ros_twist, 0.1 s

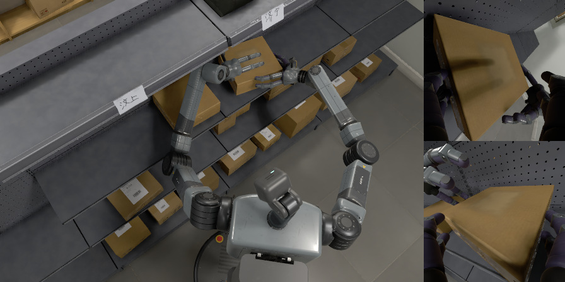R 874 60 460, 29 92 -28, 91 -35 -20, 151, tips 22 -104 166, 22 104 165, -22 104 165, -22 -104 166. L 843 169 499, 66 -45 -59, 6 -76 65, 151, tips 22 100 168, 22 -98 169, -22 -99 169, -22 100 169. Camera -255 185 1919, 43 5 -90, 14 -99 1

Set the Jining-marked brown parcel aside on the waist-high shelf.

right_twist: {linear: {x: 0.014, y: -0.002, z: -0.112}, angular: {x: 0.00, y: 0.00, z: 0.00}}
right_gripper: {position: 0.151}
right_thumb: {thumb_x: 0.000, thumb_y: 0.000, thumb_z: 0.000}
right_index: {index_x: 0.000, index_y: 0.000, index_z: 0.000}
right_middle: {middle_x: 0.000, middle_y: -0.008, middle_z: 0.012}
right_ring: {ring_x: 0.000, ring_y: 0.000, ring_z: 0.000}
left_twist: {linear: {x: 0.019, y: -0.001, z: -0.110}, angular: {x: 0.00, y: 0.00, z: 0.00}}
left_gripper: {position: 0.151}
left_thumb: {thumb_x: 0.000, thumb_y: 0.000, thumb_z: 0.000}
left_index: {index_x: 0.000, index_y: 0.000, index_z: 0.000}
left_middle: {middle_x: 0.000, middle_y: 0.000, middle_z: 0.000}
left_ring: {ring_x: 0.000, ring_y: 0.000, ring_z: 0.000}
